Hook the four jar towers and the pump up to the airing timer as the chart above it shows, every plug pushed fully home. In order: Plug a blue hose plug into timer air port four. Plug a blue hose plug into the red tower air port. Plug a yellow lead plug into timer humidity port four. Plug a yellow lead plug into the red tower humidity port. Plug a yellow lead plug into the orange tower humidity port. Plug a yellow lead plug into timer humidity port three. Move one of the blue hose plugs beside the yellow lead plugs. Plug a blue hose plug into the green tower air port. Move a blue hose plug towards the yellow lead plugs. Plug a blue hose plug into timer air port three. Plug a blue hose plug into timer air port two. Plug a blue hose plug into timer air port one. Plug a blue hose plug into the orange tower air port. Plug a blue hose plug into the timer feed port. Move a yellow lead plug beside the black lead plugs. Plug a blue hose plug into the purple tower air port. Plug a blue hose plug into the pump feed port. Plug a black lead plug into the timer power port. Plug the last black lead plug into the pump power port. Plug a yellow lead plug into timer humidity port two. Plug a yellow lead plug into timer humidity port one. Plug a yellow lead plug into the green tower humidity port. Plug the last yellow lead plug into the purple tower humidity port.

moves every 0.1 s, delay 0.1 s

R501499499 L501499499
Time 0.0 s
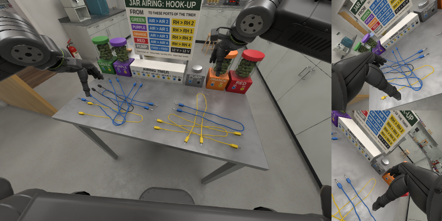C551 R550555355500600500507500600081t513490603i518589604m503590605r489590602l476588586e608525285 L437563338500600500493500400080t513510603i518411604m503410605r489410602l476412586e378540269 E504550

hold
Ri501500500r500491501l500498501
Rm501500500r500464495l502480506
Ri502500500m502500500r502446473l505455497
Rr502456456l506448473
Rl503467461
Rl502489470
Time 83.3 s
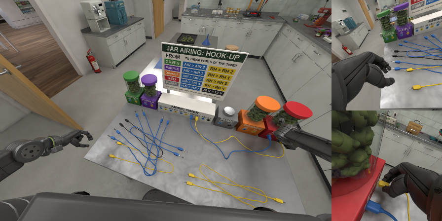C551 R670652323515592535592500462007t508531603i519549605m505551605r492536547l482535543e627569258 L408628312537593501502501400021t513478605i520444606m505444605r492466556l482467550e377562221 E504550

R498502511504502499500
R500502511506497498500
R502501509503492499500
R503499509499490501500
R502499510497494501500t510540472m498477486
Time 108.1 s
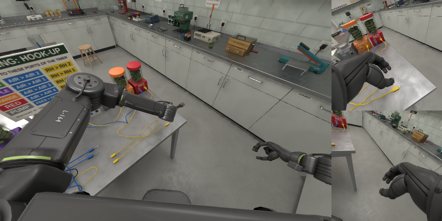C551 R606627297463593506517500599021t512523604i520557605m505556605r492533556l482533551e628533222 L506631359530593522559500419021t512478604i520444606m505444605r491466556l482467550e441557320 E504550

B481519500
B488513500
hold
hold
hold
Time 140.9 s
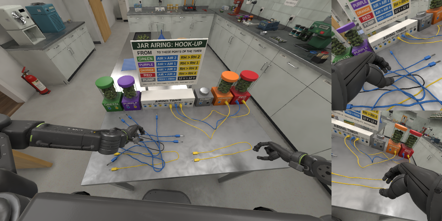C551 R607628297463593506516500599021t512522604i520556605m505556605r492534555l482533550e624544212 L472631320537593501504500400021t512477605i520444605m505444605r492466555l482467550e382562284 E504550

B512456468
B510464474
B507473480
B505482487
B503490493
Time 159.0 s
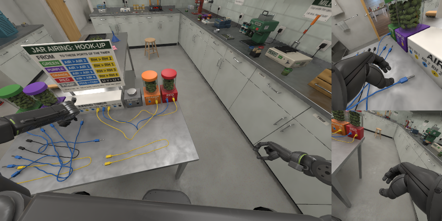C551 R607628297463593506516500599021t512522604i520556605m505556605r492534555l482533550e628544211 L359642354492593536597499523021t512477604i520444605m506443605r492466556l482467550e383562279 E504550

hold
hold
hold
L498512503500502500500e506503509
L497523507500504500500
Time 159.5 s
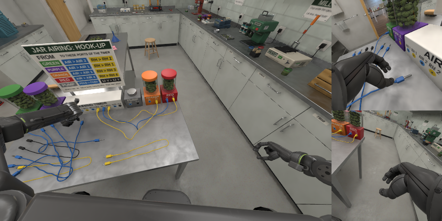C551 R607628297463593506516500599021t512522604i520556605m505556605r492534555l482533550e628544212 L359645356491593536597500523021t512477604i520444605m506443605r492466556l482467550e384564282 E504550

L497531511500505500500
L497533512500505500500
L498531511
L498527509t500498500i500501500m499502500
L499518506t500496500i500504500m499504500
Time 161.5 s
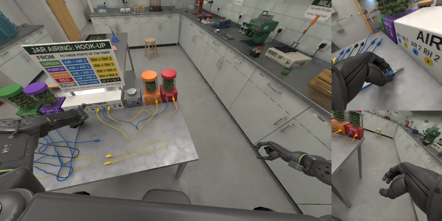C551 R607628297463593506516500599021t512522604i520556605m505556605r492534555l482533550e627544212 L357660362493593537598500517008t512470604i520450605m505449604r492466551l482467546e393573291 E504550

L518462493501508500500t503478490i498513495m500511495r500500498
L533454487501514500500t503481492i498511496m500509496r500500498
L547451483501519499500t503478490i497513495m500510495r500499498l500499499
L555452481500523499500t503475489i497514495m499512495e474470462
L561457481500526499500t504474488i497515494m499512494
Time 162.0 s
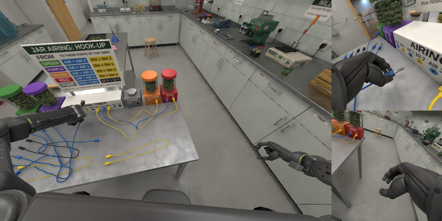C551 R607628297463593506516500599021t512522604i520556605m505556605r492534555l482533550e628544211 L365647359497593537600501506008t512470604i520450605m505449604r492466548l482467544e385564282 E504550

L565462482500528499500r499499499l500499499
L569469482500529499500
L571475482500531499500
L572483479500532499500
L571493476500532500500
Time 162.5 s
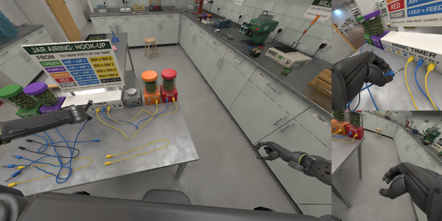C551 R607628297463593506516500599021t512522604i520556605m505556605r492534555l482533550e628544212 L391633352511593536595500470008t512470604i519450605m505449604r491465547l482465543e378557270 E504550

L569504471500531500500
L567515467500529499500
L564524463500528499500e502506505
L561529461500526499500
L558533459500525499500
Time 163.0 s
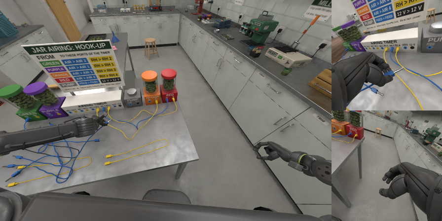C551 R607628297463593506516500599021t512522604i520556605m505556605r492534555l482533550e628544212 L418635341524593528576501435008t512470604i519450605m505449604r491465547l482465543e377558267 E504550

L555536458499523499500
L549540459499520499500
L541542463500517499500e512528516
L528541473500511499500t503478490i499513494m499510495r500499500
L516537483500507499500t503476489i499514494m499511495
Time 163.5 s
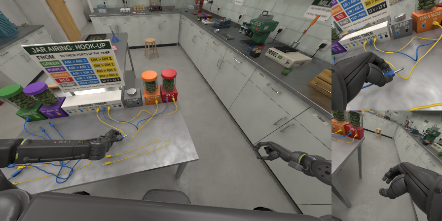C551 R607628297463593506516500599021t512522604i520556605m505556605r492534555l482533550e628544212 L439649325531593520553500415008t512470604i519450605m505449604r491465547l482465543e381565274 E504550

L506526492t503475488i498515494m500512494
Li498514494
hold
Lt502482493i499511496m499509496
Li498509496
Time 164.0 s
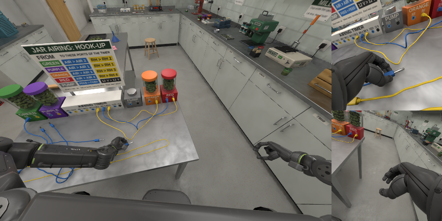C551 R607628297463593506516500599021t512522604i520556605m505556605r492534555l482533550e628544212 L443659321533593518548500412008t512471604i521451605m507449604r491464547l482465543e383572277 E504550

Lt503482493i497509497
L500500499t502486495i498507498m499507497
Lt501495498i500502499m500502499
Lt500501500i501500500m500499500
Lt500501500i501499500m500499500
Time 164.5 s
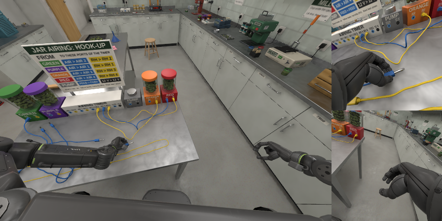C551 R607628297463593506516500599021t512522604i520556605m505556605r492534555l482533550e628544212 L443659321533593518548500412009t512472604i520450605m506449604r491464547l482465543e384572277 E504550

Lt500501500i500498500m500498500
Lt500502500i500497500m500498500
Lt500503500i500496500m501496500
Lt500503500m500497500
Lt501503500m500499500r500500503l501502502
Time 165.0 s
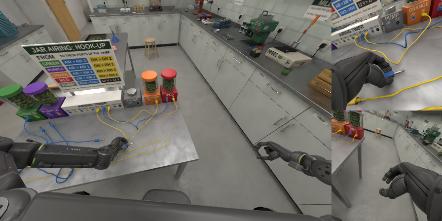C551 R607628297463593506516500599021t512522604i520556605m505556605r492534555l482533550e628544212 L443659321533593518548500412016t511475604i521447605m507445604r491464547l482465543e384572277 E504550

Li499499500m499500500l500502505
Li499499500m499500501r500502506l500501503
Ll500500502
L499497499r500500503l500500501
L495487497r500500502
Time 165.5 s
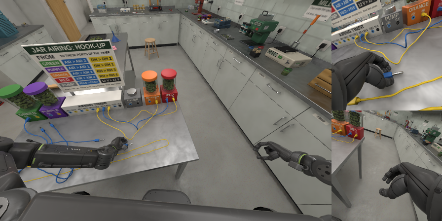C551 R607628297463593506516500599021t512522604i520556605m505556605r492534555l482533550e627544212 L443659321533593518548500412020t512478604i520444605m506444605r492466553l482467546e384572277 E504550

L491473495l500500501
L488452493l501500501
L484436491500501500500r500501501l501500501
L470432489500508500500l500500501
L454438487500517500500l500500502
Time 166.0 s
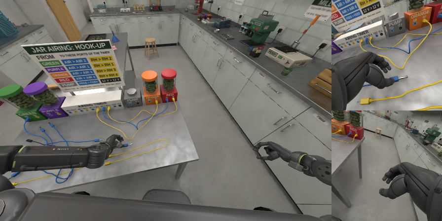C551 R607628297463593506516500599021t512522604i520556605m505556605r492534555l482533550e628544211 L440647320533593518548500412021t512478604i520444605m506444605r492466555l482467548e378565268 E504550

L440454484500526499500
L431470483500532498500
L436480486502529498500e504457450
L449485492503522499500
L462489497504515500500
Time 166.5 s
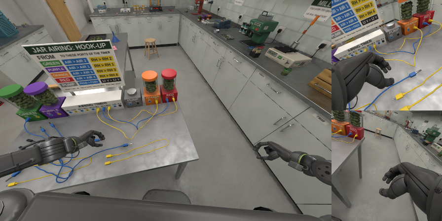C551 R607628297463593506516500599021t512522604i520556605m505556605r492534555l482533550e628544212 L421632314536593505522497403021t512478604i520444605m506444605r492466555l482467550e373547237 E504550

L471493498502511500500
L481496499501508500500
hold
hold
hold
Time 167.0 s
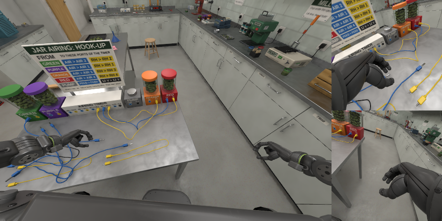C551 R607628297463593506516500599021t512522604i520556605m505556605r492534555l482533550e628544212 L408628312538593500502500400021t512478604i520444605m506444605r492466555l482467550e375532242 E504550

hold
hold
hold
B500503502
B501507506
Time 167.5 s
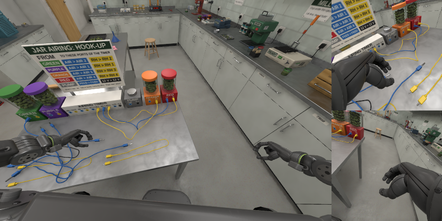C551 R607628297463593506516500599021t512522604i520556605m505556605r492534555l482533550e628544212 L407628312538593500501500400021t512478604i520444605m506444605r492466555l482467550e376532243 E504550

B503514511
B504520516
B504526521
B504531526
B505537530
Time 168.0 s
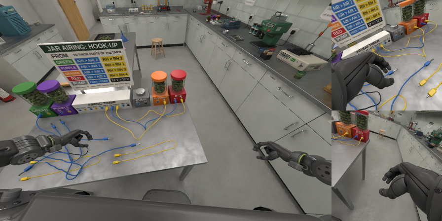C551 R607628297463593506516500599021t512522604i520556605m505556605r492534555l482533550e629544210 L407628312538593500502500400021t512478604i520444605m506444605r492466555l482467550e377532243 E504550

B506542534
B507547539
B508552543
B508556546
B508560548
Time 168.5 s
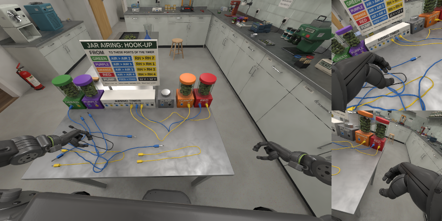C551 R607628297463593506516500599021t512522604i520556605m505556605r492534555l482533550e630544209 L407628312538593500502500400021t512478604i520444605m506444605r492466555l482467550e378532244 E504550

B508563551
L499500498501500500500 B508566554
B509569556
L499500499 B509571557
B509572559
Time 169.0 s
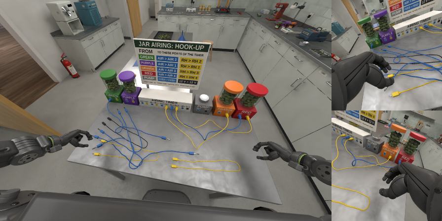C551 R607628297463593506516500599021t512522604i520556605m505556605r492534555l482533550e631544208 L407628312537593501502500400021t512478604i520444605m506444605r492466555l482467550e379532244 E504550

B509573560
B509574560
B509574559
B509573559
B509572559
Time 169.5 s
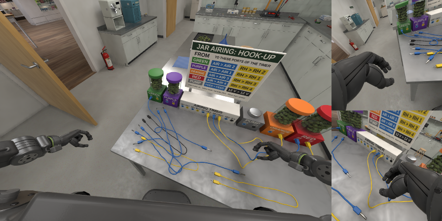C551 R607628297463593506516500599021t512522604i520556605m505556605r492534555l482533550e631544208 L407628312538593501502500400021t512478604i520444605m506444605r492466555l482467550e380532243 E504550

B509570557
B509568555
B508565553
B508562551
B508559548
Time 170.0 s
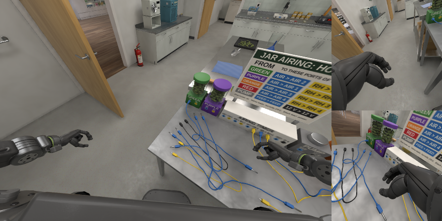C551 R608628297463593506516500599021t512522604i520556605m505556605r492534555l482533550e631544208 L407628312538593501501500400021t512478604i520444605m506444605r492466555l482467550e379532243 E504550

B507555545
B507551541
B507546537
B506541533
B505535529
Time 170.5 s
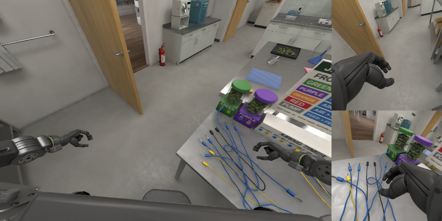C551 R608628297463593506516500599021t512522604i520556605m505556605r492534555l482533550e630544209 L408628312538593501501500400021t512478604i520444605m506444605r492466555l482467550e379532243 E504550

B504529524
B504524520
B503518515
B502512510
B501506504
